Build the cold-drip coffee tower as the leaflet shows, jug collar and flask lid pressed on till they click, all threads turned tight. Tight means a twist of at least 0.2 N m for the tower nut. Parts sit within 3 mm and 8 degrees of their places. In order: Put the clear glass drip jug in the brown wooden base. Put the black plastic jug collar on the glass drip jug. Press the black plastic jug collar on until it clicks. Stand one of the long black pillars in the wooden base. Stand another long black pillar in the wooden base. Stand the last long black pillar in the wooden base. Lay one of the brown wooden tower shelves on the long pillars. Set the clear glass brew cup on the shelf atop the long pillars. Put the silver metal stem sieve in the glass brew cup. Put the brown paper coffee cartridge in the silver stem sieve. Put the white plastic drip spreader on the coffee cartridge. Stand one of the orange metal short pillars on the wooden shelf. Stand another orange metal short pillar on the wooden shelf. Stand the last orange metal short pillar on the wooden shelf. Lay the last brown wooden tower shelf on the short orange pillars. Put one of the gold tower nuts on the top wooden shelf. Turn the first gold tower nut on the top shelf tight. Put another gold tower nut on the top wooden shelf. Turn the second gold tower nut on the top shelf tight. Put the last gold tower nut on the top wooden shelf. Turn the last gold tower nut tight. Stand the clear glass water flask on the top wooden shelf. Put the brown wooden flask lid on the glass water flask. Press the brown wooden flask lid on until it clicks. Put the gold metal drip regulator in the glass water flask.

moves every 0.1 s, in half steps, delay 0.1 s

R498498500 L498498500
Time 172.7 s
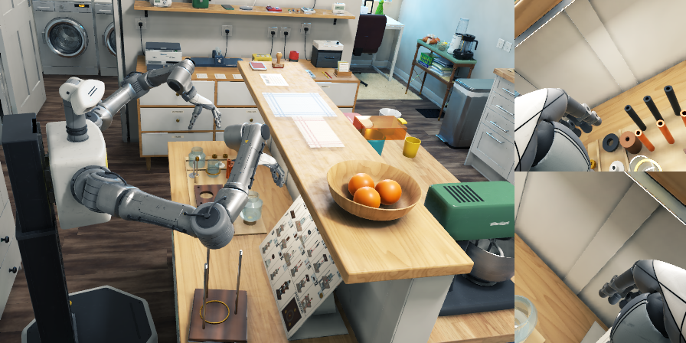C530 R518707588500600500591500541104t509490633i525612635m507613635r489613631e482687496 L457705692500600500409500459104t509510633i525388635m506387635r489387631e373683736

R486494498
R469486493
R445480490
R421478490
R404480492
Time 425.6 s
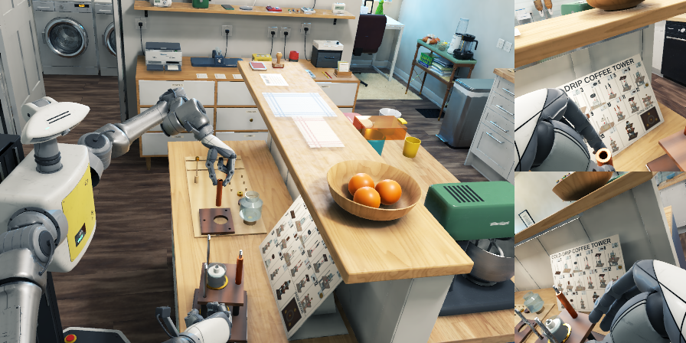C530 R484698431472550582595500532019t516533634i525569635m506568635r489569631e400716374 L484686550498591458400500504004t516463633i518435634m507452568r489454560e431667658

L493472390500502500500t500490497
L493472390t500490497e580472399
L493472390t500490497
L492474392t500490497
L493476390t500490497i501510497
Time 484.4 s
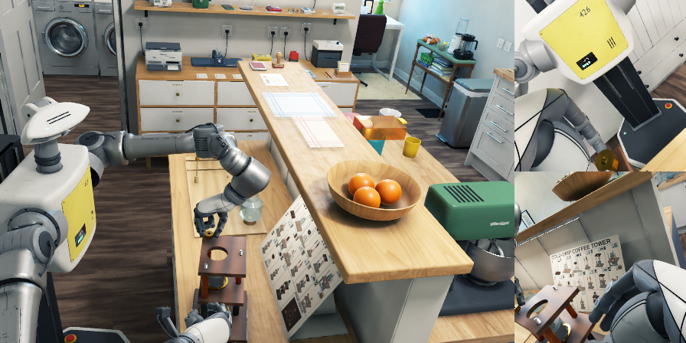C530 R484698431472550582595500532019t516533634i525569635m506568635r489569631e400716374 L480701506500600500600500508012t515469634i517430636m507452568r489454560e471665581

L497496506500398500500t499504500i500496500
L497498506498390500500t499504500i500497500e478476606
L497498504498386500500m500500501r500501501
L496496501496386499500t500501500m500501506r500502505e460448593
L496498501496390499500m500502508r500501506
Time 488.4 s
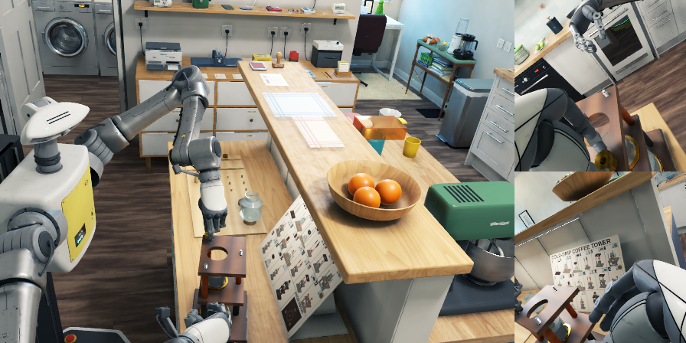C530 R484698431472550582595500532019t516533634i525569635m506568635r489569631e400716374 L480701506501600501471499596009t516467634i517432636m507453570r489455561e453635615

L497498504500604502500t501485496m500499499
L498498502500610502500t501486496
L496498501502614502500t500487496
L498498502502614502500t500487496e537542390
L498498502502614502500t500487496e527516379
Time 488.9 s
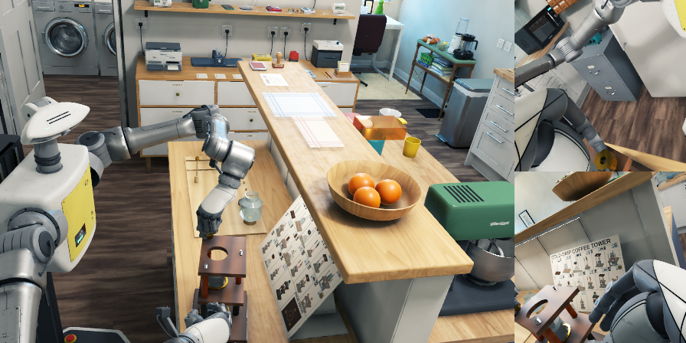C530 R484698431472550582595500532019t516533634i525569635m506568635r489569631e400716374 L480701506501600499562500579009t516467634i517431636m507452568r489454560e467662605

L496498501504602501500t500487496e515502387
L496496501504562501500t500487496
L497496504504522501500t501486496
L497498504502504498500t501485496
L497498504t501485496
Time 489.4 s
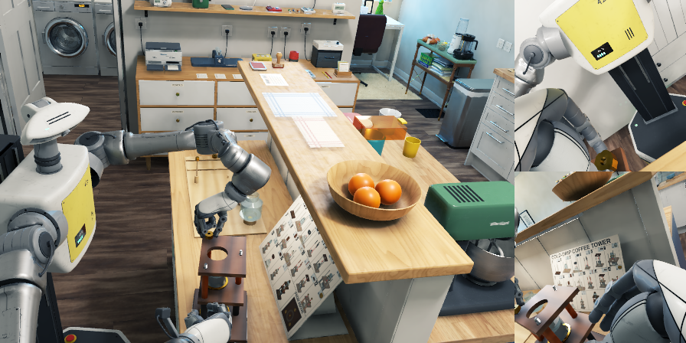C530 R484698431472550582595500532019t516533634i525569635m506568635r489569631e400716374 L480701506499600499598501522010t516468634i517432636m507452568r489454560e471665586

Lt501485496
Lt501485496
Lt501485496e506528489
Lt501485496e508554487
Lt501485496e509570481
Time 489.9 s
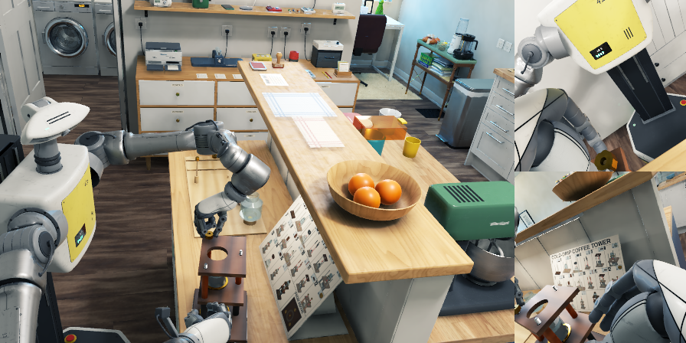C530 R484698431472550582595500532019t516533634i525569635m506568635r489569631e400716374 L480701506500600500598500521010t516468634i517432636m507452568r489454560e471666585

Lt501485496e508572473
Lt501486496e506556473
Lt501485496
Lt501485496
Lt501485496
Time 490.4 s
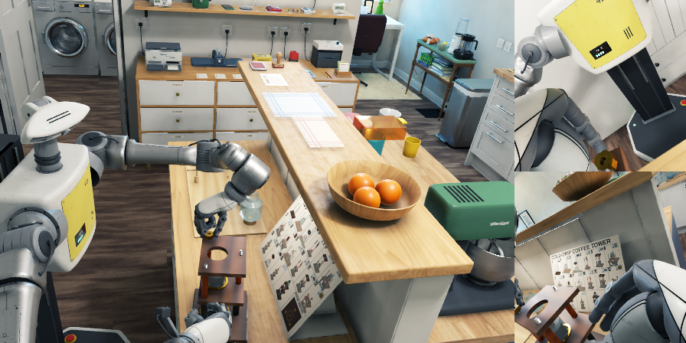C530 R484698431472550582595500532019t516533634i525569635m506568635r489569631e400715374 L480701506500600500598500521010t516468634i517432636m507452568r489454560e473681582

Lt501485496
Lt501485496
L497498504500498500500t500493498i501508498
L498498502500496500500t500501500i500501500e500490500
L498496502500476500500i500499500e498478524
L498494502500444500500
L497492504500416500500t500501500i500499500e492490582
